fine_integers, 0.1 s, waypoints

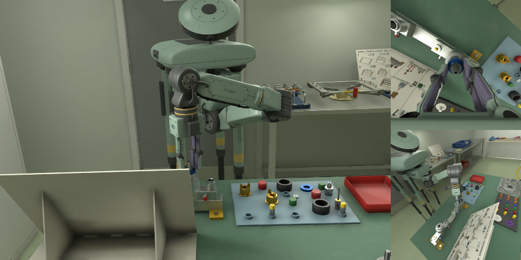R 641 -234 1008, 0 0 -100, -24 97 0, 34. Base. Camera 1548 -451 1425, -92 24 -32, 27 96 -5
64061,-23372,100809,3756,-31139,43,3360,0,0,0

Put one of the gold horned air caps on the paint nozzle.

64061,-23372,101809,3860,-31189,3,3356,-38,39,-2
